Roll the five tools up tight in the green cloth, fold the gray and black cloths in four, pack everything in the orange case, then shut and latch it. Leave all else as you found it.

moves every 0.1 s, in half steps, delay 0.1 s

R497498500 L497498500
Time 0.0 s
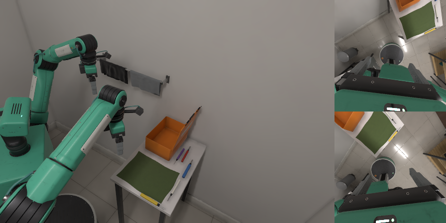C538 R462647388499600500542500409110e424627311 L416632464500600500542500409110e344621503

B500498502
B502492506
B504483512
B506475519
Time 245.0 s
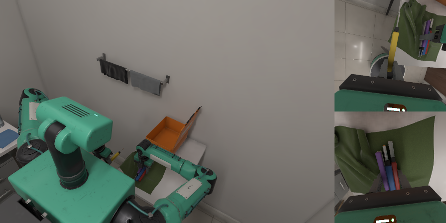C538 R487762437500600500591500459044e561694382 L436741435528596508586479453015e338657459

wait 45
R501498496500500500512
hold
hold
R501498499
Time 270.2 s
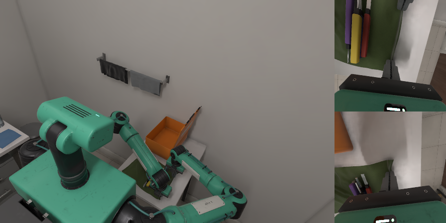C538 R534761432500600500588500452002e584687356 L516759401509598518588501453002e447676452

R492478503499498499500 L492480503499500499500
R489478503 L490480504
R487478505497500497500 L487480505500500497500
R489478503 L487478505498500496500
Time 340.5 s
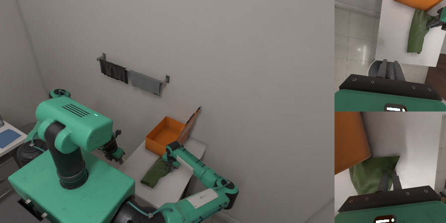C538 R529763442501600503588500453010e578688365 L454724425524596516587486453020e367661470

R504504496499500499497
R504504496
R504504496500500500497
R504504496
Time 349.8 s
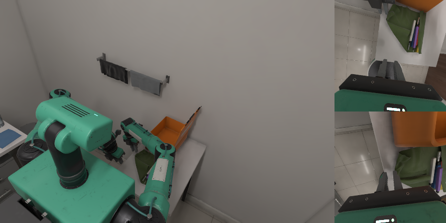C538 R469758473520597489586477454021e514685408 L454724425524596516587486453020e367661470

R512462481507500513503e555484495
R518454476507500513500e566482489
R519456471505500513500
R525466468504500510500
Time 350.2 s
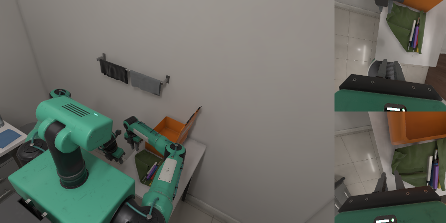C538 R470750470511599494587487453024e525681406 L454724425524596516587486453020e367661470

R535480464504500507500
R539486462503500506500
R539484462502500507500
R537484461502500507500
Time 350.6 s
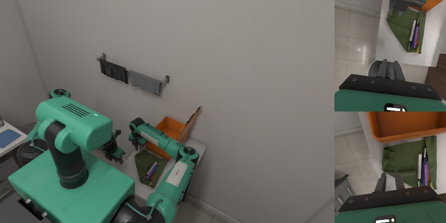C538 R478746462506600497588494453024e540681401 L454724425524596516587486453020e367661470

R539486460503500506500e559492468
R539484460503500506500
R537484464502500504500
R522490477500500503500
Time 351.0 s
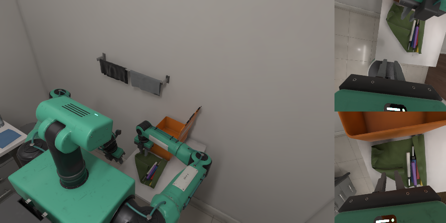C538 R486742454501600500588499453024e553679393 L454724425524596516587486453020e367661470

hold
hold
hold
R503504497500486500503 L494500506
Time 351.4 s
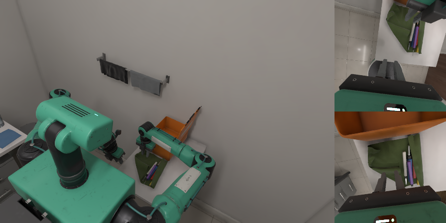C538 R488742452500600499588499453024e557679391 L454724426524596516587486453020e367661470

R506508494501472501500 L489500514
R504508493501466501500 L485500519501500501500
R503508491500466500500 L485500519
R504510493500466500500 L485500519
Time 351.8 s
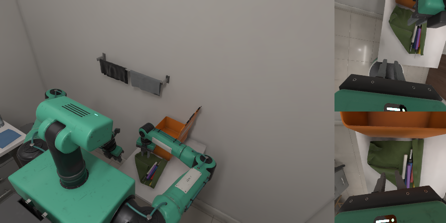C538 R488744452500600500596500472027e557680390 L451724429523596516587487453020e362661469

R504510493500466500500 L486500517
R505508491500466500500 L486500517501500501500
R505508491500466500500 L485500519
R504508493500468500500e503492500 L486500517
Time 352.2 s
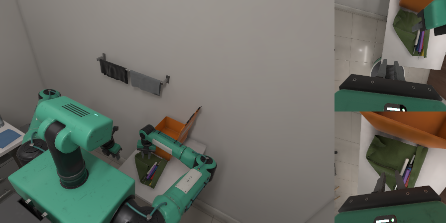C538 R489746451500600500600500498027e558680389 L448725434523596517587488453020e355661467

R504508493500468500500e503492500 L486500517
R504508493501466499500 L486500517501500501500
R504508493501466499500 L486500517
R504508493500466500500 L488500519
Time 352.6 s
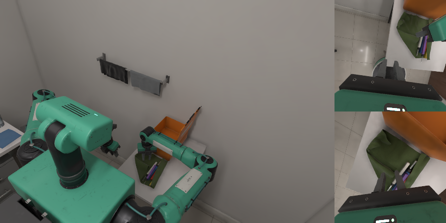C538 R490748449500600500597500523027e559679389 L445725438522596517587489453020e349660464

R504508493500466500500 L486500520501498501500
R504510493500466500500 L485500519
R504510493500468500500 L485500519
R503510491500468500500 L481502523501500499500
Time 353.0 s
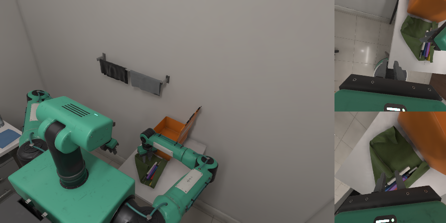C538 R491751448500600500588500548027e560680388 L441726443521596518588489453020e344660462

R503510491501466501500 L477504527500500497500
R503512491501466501500 L474504530498500496500
R504512493500466500500 L475504532498500496500
R503512494500466500500e497498503 L475504532498500496500
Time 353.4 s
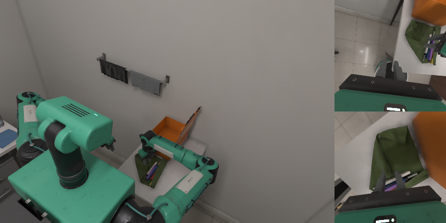C538 R491754447499600500572500569027e561681387 L436727450523596517587487453020e334661456

R503512494500468500500e497498503 L475504532498500496500
R501512493501468499500e499500501 L474504530498500496500
R503512491501468499500 L475502529498500496500
R503512494500480500500 L478502526498500496500
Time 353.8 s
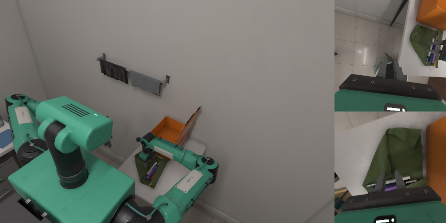C538 R492757446500600500553500585027e561680387 L430728457527595515587483453020e325661450

R503512497 L479502525
R500512497 L479502522499500499500
R500510497 L479502522499500499500
R501510499 L481502520500500497500
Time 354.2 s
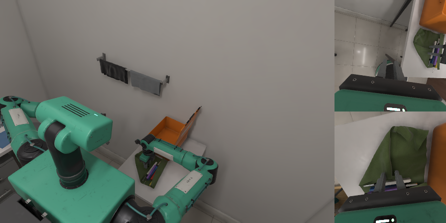C538 R492760446500600500548500588027e560682387 L425729463528595514586481453020e319661445

R501510499 L483500520500500497500
R500506497 L489500512
hold
hold
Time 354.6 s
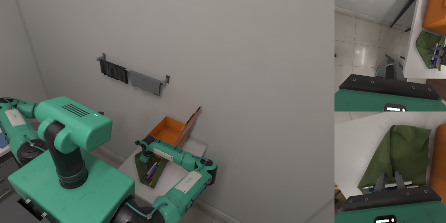C538 R492762446500600500548500588027e560683387 L422730467530594513586479453020e316661441

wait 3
L503496497
L504496496
hold
hold
